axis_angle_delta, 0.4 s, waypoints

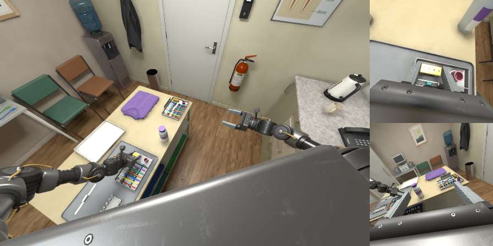R 479 -378 298, 69 71 -16, 70 -70 -15, 110. L 493 231 51, 50 -40 -77, -63 -78 0, 50. Base. Camera 119 -19 882, 54 -15 -83, -26 -96 0

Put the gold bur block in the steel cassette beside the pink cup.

right position: 0.0 0.0 0.0
left position: 0.0 0.0 -1.3; rotation: 0.50 -0.03 0.87 0.1; gripper: 4.0
base: 0.0 0.0 0.0
